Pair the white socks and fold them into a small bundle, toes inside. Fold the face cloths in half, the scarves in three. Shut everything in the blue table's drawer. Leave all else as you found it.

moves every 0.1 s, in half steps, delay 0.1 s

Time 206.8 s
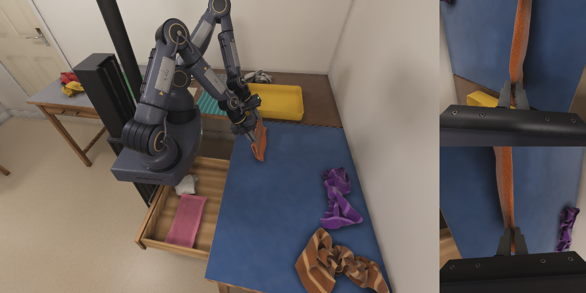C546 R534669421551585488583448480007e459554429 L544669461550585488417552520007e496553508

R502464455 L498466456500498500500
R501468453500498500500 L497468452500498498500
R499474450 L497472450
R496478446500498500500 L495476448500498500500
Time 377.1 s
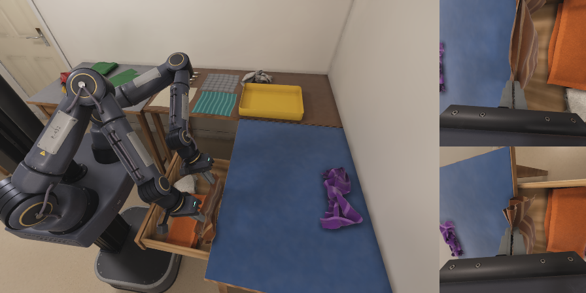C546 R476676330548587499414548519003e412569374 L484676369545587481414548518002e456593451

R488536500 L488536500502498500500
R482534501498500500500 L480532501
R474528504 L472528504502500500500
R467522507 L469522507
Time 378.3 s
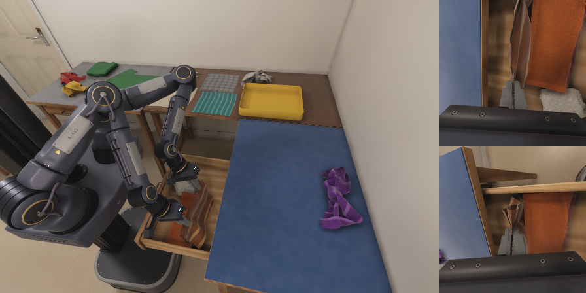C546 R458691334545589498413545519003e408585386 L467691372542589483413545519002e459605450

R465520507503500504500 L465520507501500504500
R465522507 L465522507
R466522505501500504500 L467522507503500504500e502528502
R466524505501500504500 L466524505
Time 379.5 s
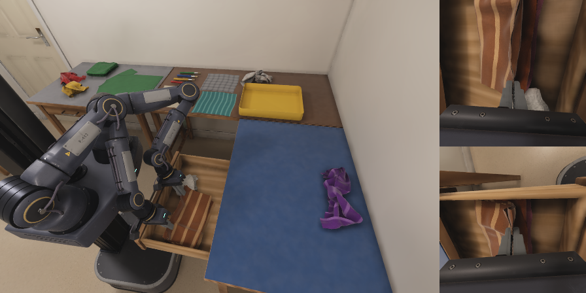C546 R439708338538592500410538520003e401602395 L447708376535592485409537520002e458625451

R478524503501500504500e506514499 L480522503e491534507
R484518502e512506496 L484518502500500502500e496520501
R488512502502500502500 L488514500e498514498
R492508501 L492508499e498510498
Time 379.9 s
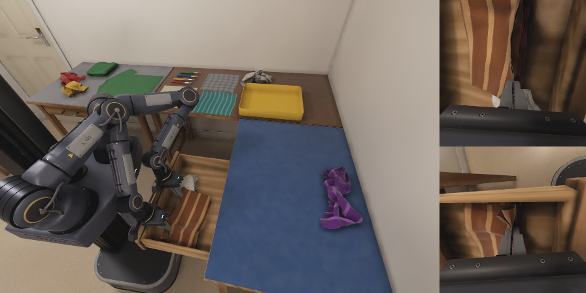C546 R436712339536593500409536520003e402604395 L444712377533593484409536520002e457630452

hold
R498500498
hold
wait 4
R498500498500498500512 L498500500502500502512
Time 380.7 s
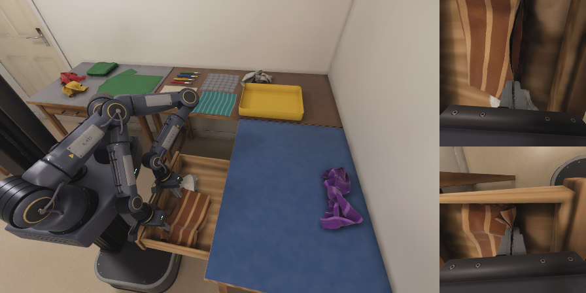C546 R435712339536593500409536520003e402605395 L444712377533593484409536520002e457631452

R498500498500498502516 L498500500502500502516
R498498498 L498500498502500502500
R496496501500500502517 L496498499501500504518
R492496501501500504500 L492496499501500504500
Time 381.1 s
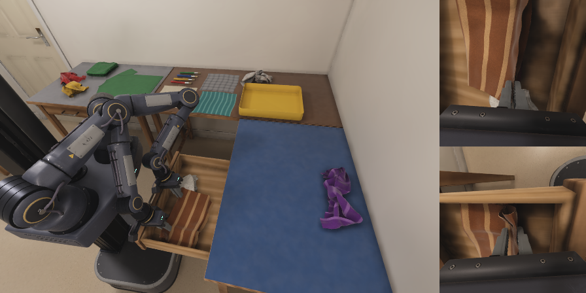C546 R435712339535594501408534519020e402604394 L444712377531594485408534520018e457630451

R488496502501500506500 L490496501501500504500
R486496502501500508500 L486496502503500508500
R482496503501500510500 L482496503503500510500
R480496501504500512500 L480494503502500512500
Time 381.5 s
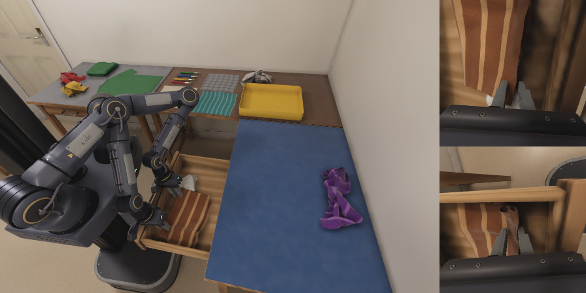C546 R433712340530595501406529519020e404600393 L441712378527595487407529521020e457629451

R480494501504502512500 L480492503502500514500
R482486503504502514500 L482484503504500514500
R484476502502500514505 L484476500504500512504
R490462499501500510500 L490462499501500510500
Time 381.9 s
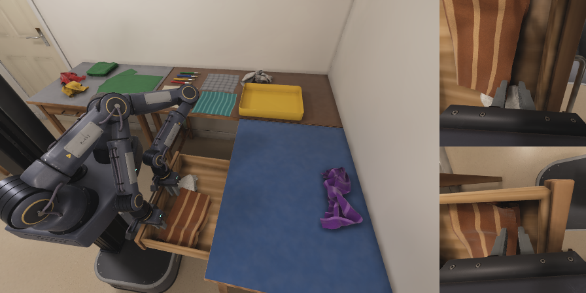C546 R429709340521598503404520521020e409592388 L438709378518598489404520521020e458625452

R498448498501500506513 L498448498501500508513e501456508
R510432499 L510432497e501442506
R523422495500500500506 L523424493500500500518
R539418490500500498500e492390428 L541418488499500496500e495428509
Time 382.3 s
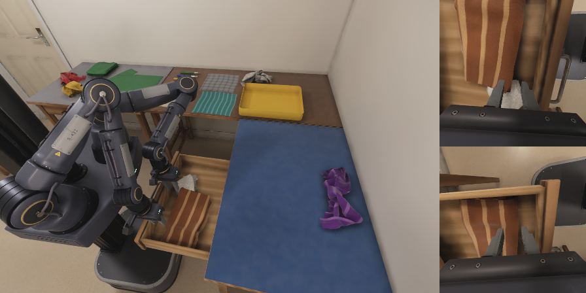C546 R431696340518598504404517521039e409573379 L440696378514598489404517521038e458613453

R555416486499500494505e488392419 L555414486499500494506e491428509
R566418484499500490500e484406417 L564418485499500490500e487434510
R572418481496500486506e476420421 L570420482498500488505e487440508
R570426484496500486500e474444445 L572428481498500486500e487450506
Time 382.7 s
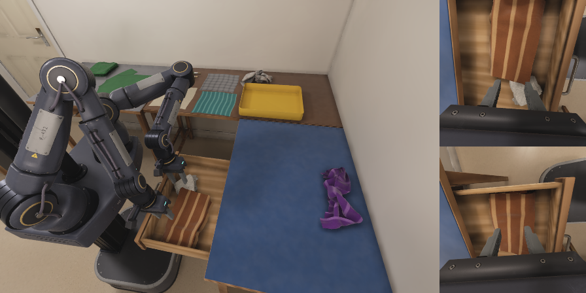C546 R445678337524597503405523521050e405552362 L453678375520597488405523521049e456599455

R569436486496500486505e476468471 L570436484496500486506e488460504
R557450488496498488500e481488495 L559450487496500488500e490472503
R547460489499498490500e488496504 L547460489499500490500e494480501
R525478492e495500505 L527476492499500494500
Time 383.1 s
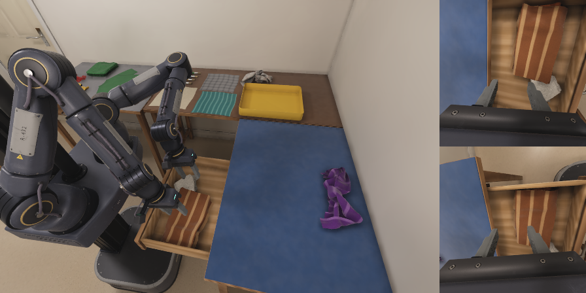C546 R457667334532595501407531519055e401548358 L466667372528595486407531520055e454592456

R510492497e500500502
Re500500502
hold
hold
hold
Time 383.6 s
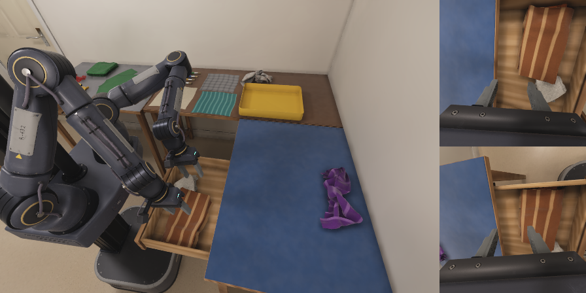C546 R459666334533594501407532519055e401548359 L467666372529595486407532520055e453591456

B503501500
B512502500
B524505500
B537508500
R502500500 B549510500
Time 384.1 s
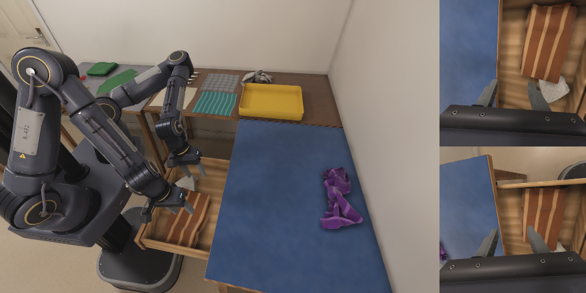C546 R465666334533594501407532519055e410548359 L473666372529595486407532520055e463592456

B557511500
B562513501
B563513501
B563513500
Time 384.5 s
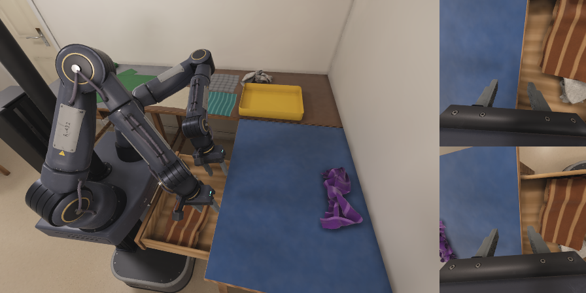C546 R490666336533594501407532519055e435548361 L499666374529595486407532520055e488592458

B560512500
B552510500
B542508500
B532507500
